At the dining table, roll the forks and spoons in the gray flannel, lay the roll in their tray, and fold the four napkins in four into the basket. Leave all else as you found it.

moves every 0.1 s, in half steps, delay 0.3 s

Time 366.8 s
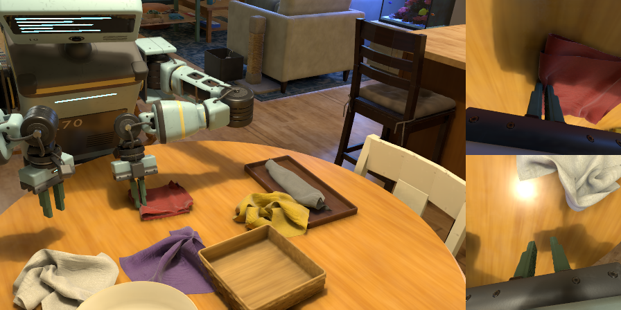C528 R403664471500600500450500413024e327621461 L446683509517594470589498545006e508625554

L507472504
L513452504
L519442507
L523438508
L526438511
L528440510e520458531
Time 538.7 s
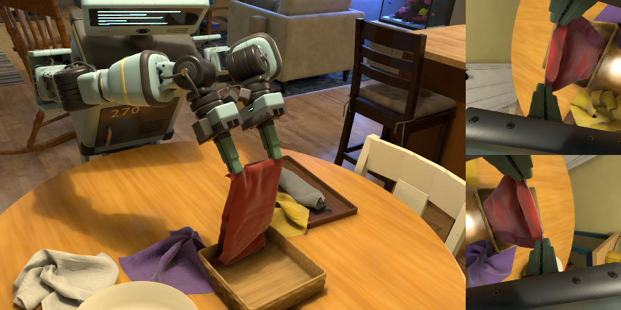C528 R507622450543577453547436438002e414598505 L529621466534577446453563562002e524593570

R511518482491504493500 L512518480491504493500
R511516484493504494500 L513516483491504495500
R510516486493504496500 L511516484493502496500
R508516488495502496500 L508514486495502496500
R505512491495502496500 L507510490495502496500
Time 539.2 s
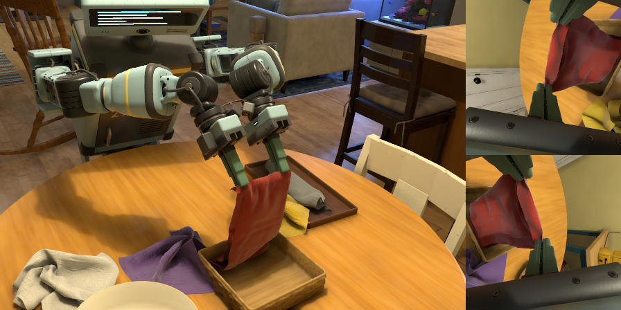C528 R510626445545570445540429442002e415602504 L533626461536570439460571558002e525596570

R504506493 L504508493
hold
hold
L500500500
hold
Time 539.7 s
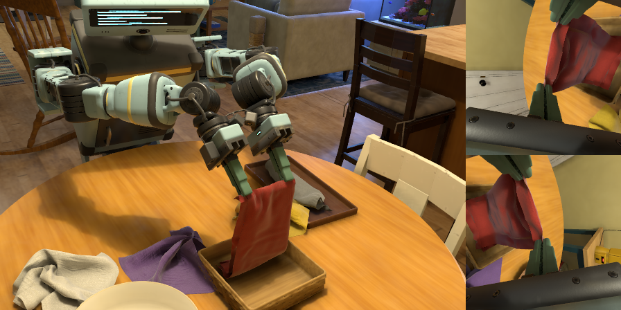C528 R512629442546567441537426444002e416605504 L535629458537567436463574556002e526599569

R500500500
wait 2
R504508495496500499500 L504508495497500497500
R508516488493500496500 L508516488493500496500
R514526481491500493500 L514526481491500495500
R515532477490500493500 L515530477490500493500
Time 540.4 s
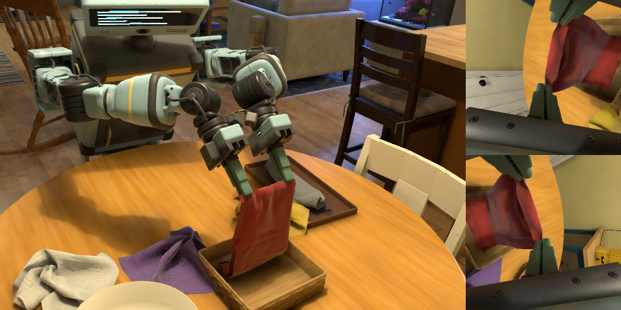C528 R512629442546567441537425445002e416605504 L535629458537567435463574555002e526599569

R517534478488500492500 L515534475488500490500
R515534475486500490500 L515534475486500490500
R516532473488500490500 L517534476488500492500
R516534473490500493500 L517532476490500493500
R518532474489500495500 L518532474490500493500
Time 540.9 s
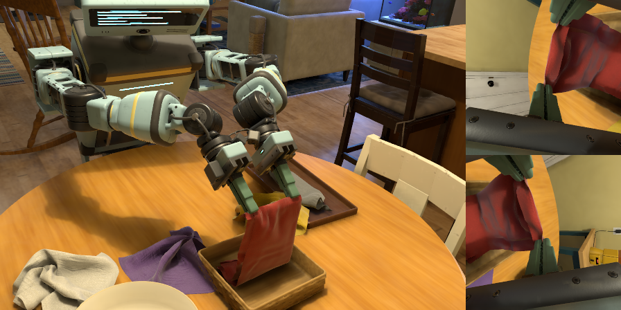C528 R516637437550558435532419452002e418610504 L538637452541558430468581548002e526604568

R518532474490500493500 L518532474489500495500
R514534479490500493500 L515536477489500495500
R511538482490500493500 L511538482490500493500
R506542493498500499500 L504540493497500497500
R499544504507500504500 L498544506507500504500e495512495
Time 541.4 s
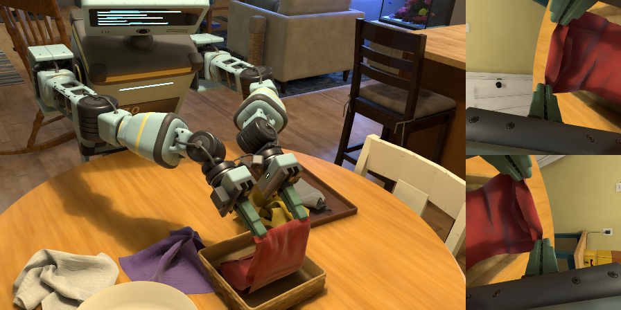C528 R520646430553548430527412460002e423618508 L543646446544548424473588540002e522613565

R489538518514502508500 L489538518514500510500
R479530530520502512500e471490477 L479528530519500514500
R473524536521500514500 L475522537521500514500
R473522538520498516500 L475522539521500512500
R477528537523498515500 L475530537523500515500
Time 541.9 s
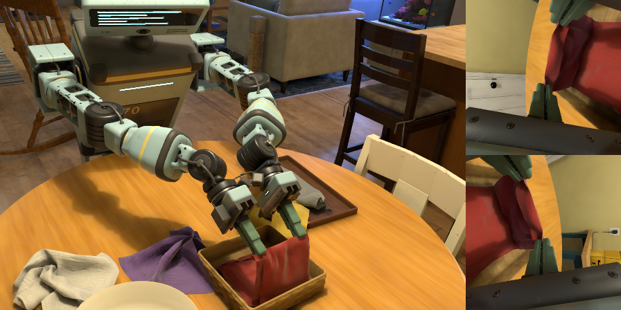C528 R520656431552552432529415456002e426624510 L542656447543552426471585543002e521618563

R478532533523500515500 L478532533525500515500
R479538531523500515500 L479538531523500515500
R481538530523500515500 L480538528523500515500
R485538525521500514500 L485536525521500514500
R489534518518500511500 L488532520516500511500
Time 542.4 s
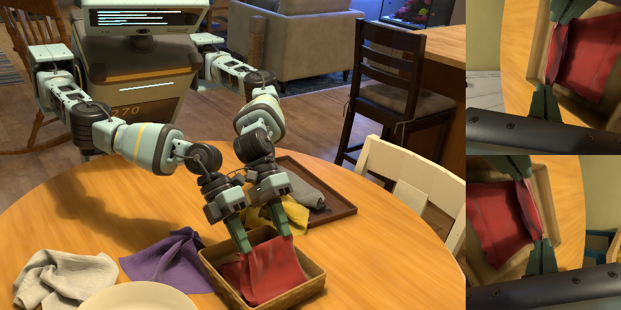C528 R514663440545569443539428443002e419621505 L537663455536569438461572558002e525616566

R492526512512500510500 L492528514512500508500
R493518509509500507500 L493520509509502507500
R496510505505500504500 L495510505505500504500
L499504502
hold
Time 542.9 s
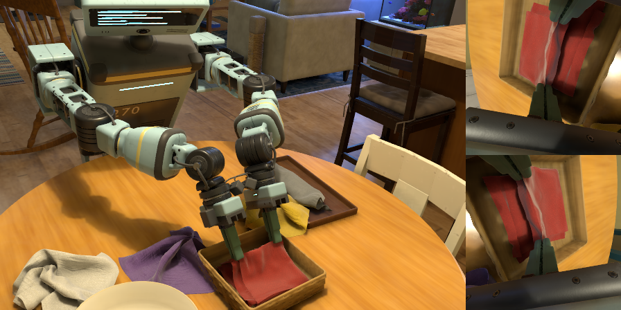C528 R510672446536583456546444431002e422623506 L532672462527583451454556569002e524619565

R500500500
hold
R497502503502500501500 L497502503501500502500
R493506509505500504500 L495506509505500504500
R490510512509500507500 L492510512509500505500
R492514512510500507500 L492514512512500508500
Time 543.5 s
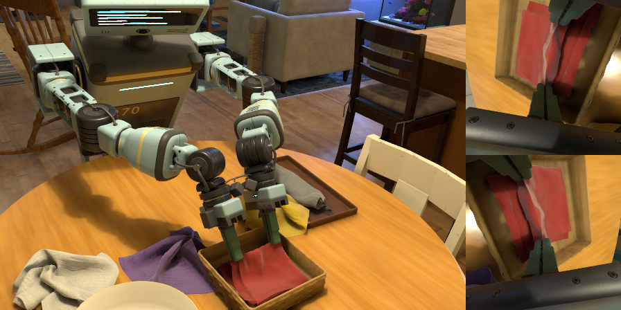C528 R509673447535584458547446430002e423624507 L532673462526584452453555570002e523620565

R495518509509500507500 L494518507510500507500
R499520504505500504500 L499520502505500504500
R502518499 L501518498
R504514495502500501500 L503514497
R503510497 L503510497502500501500
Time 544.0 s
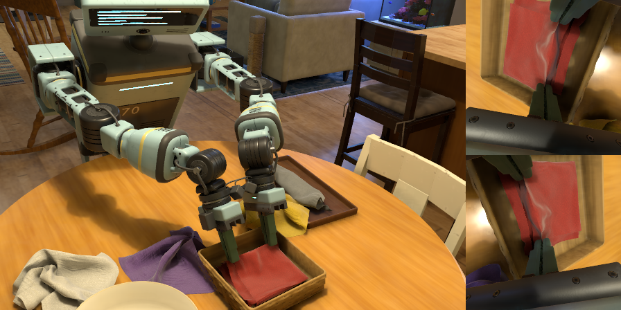C528 R507677449530588464550453427002e424624508 L530677464522589459450546574002e522621564

R501508496 L503508497
hold
R501502498
hold
hold
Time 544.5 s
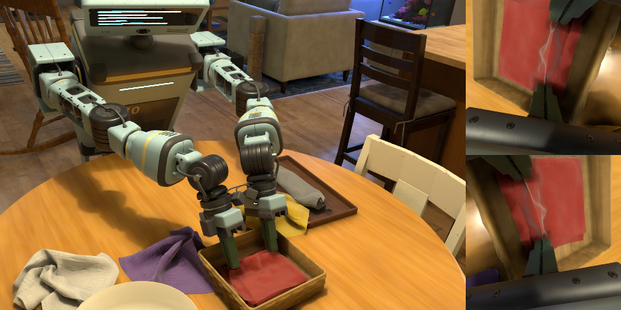C528 R508680448530589465550454426002e429626512 L531680464521589460450545574002e519623563

hold
R500500500500500500520 L500500500500500500520
hold
hold
hold
hold
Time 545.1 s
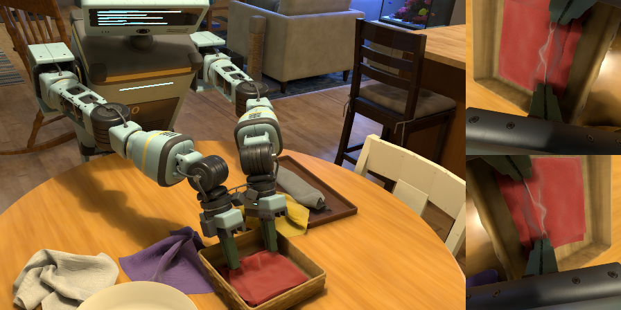C528 R508680448530589465550454426006e430626513 L531680464521589460450545574003e519623563

hold
R495496509502500501500 L493496509501500502500
R489490516503500503500 L489490516503500503500e520484510
R487476515503500503500 L489476516
R492464512503500503500 L493464510503500503500
R495456509 L495456509
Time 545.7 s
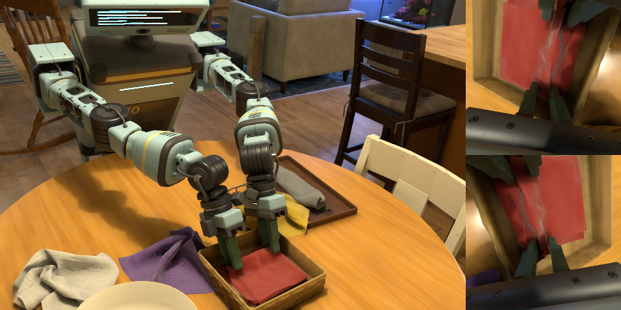C528 R508680449530589466550455426022e428626512 L531680464521589460450545574022e520623563

R495456509504500501500 L493456509
R493456510 L493458510502500501500
R493456510e483472487 L493458510
R491460510 L493458510
R492460512502500501500 L492460512502502501500
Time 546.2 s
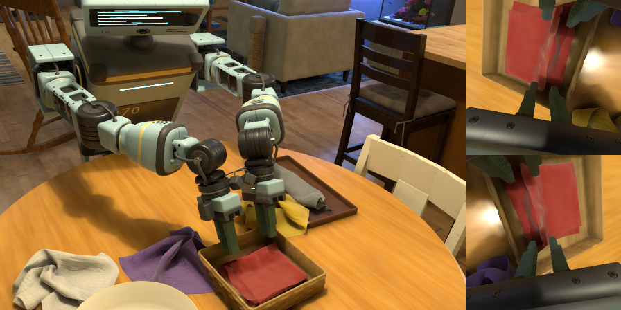C528 R506671452528591468551458425022e423621507 L529670467519590462449543575022e524617565

R492466512 L493466510
R493470510 L493470509
R494478507 L493478509
R496484505 L496484507e505482505
R499492504
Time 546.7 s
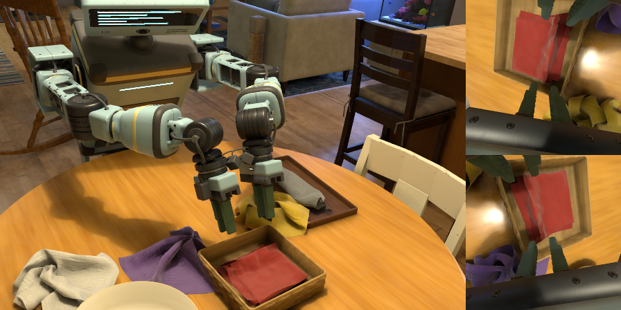C528 R504660455528591469551459424022e418615504 L527660470519591463450541576022e526611567

hold
L500502500
hold
R498500501501500502504 L498500501501498502504
R485500502 L488500505503492505500
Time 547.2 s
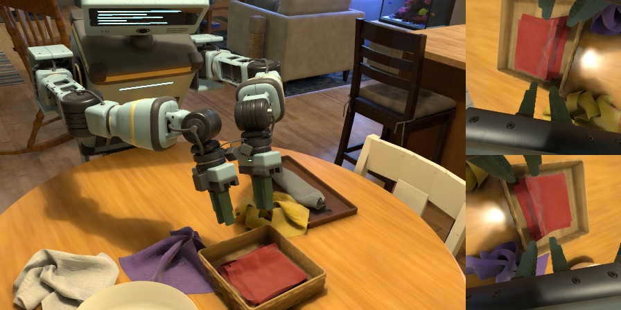C528 R503656456528591469551459424022e417613503 L526656472519591463449541576022e527608568

R468500502503502503500 L476500510502484507500
R450502501507504506500 L465500513504478507500
R443502503508504508500 L460502518506474510500
R441502502508504508500 L456502517507472512500
R443504503508504508500 L456502517506472514500
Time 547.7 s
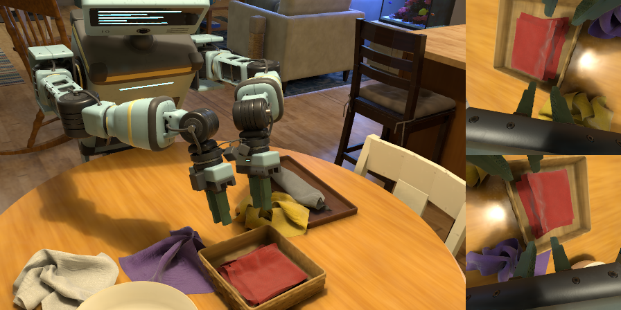C528 R499656456526592470551461423026e414613502 L523656473518592465444539573026e526608568

R443504503510504509500e461496485 L454502516506472514500
R446504501510504509500e464492488 L454504516507472512500
R446502499508504508500 L454504514507470512500
R448504500508504508500 L457504513507470512500
R450504501508504508500 L456504510507470512500
